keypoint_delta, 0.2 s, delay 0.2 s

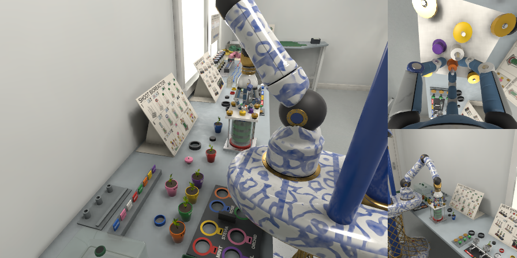R 221 409 954, -1 100 0, -81 -1 59, 27, tips 0 -22 146, 18 11 147, -19 11 146. Base. Camera 602, -1 48 88, 100 2 0

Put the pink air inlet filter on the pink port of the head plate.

R500498500507500495493500505t500496501i505502500m497502500
